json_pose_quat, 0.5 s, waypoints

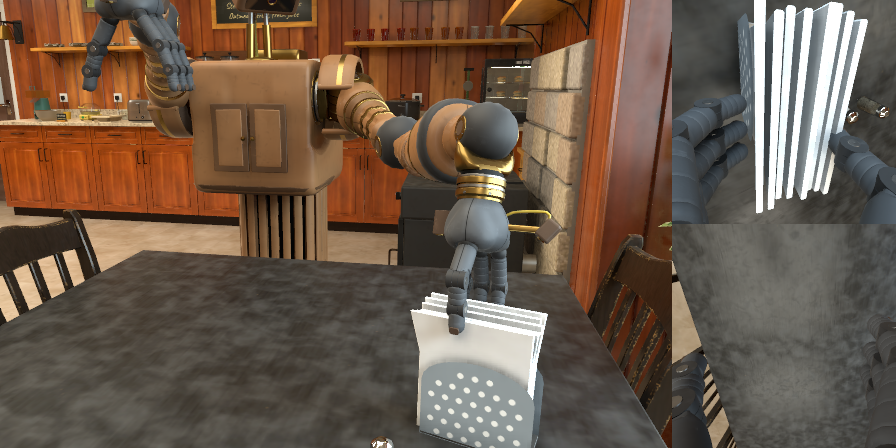R 666 20 431, 0 0 -100, 0 100 0, 126, tips 0 -75 145, 23 74 147, 0 74 147, -23 74 147. L 781 506 145, 34 -6 -94, 89 -31 34, 64, tips 0 44 145, 23 -38 147, 0 -38 147, -23 -38 147. Camera 1413 472 418, -95 -19 -24, -20 98 0
{"right": {"position": [0.666, 0.020, 0.431], "rotation": [0.000, 0.000, -1.000, 0.000], "gripper": 0.126, "thumb": [0.000, -0.075, 0.145], "index": [0.023, 0.074, 0.147], "middle": [0.000, 0.074, 0.147], "ring": [-0.023, 0.074, 0.147]}, "left": {"position": [0.781, 0.506, 0.145], "rotation": [0.126, 0.799, 0.575, 0.123], "gripper": 0.064, "thumb": [0.000, 0.044, 0.145], "index": [0.023, -0.038, 0.147], "middle": [0.000, -0.038, 0.147], "ring": [-0.023, -0.038, 0.147]}}

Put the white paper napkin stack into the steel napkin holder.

{"left": {"position": [0.771, 0.504, 0.195], "rotation": [0.131, 0.797, 0.576, 0.127], "gripper": 0.090, "thumb": [0.000, 0.055, 0.145], "index": [0.023, -0.053, 0.147], "middle": [0.000, -0.053, 0.147], "ring": [-0.023, -0.053, 0.147]}}
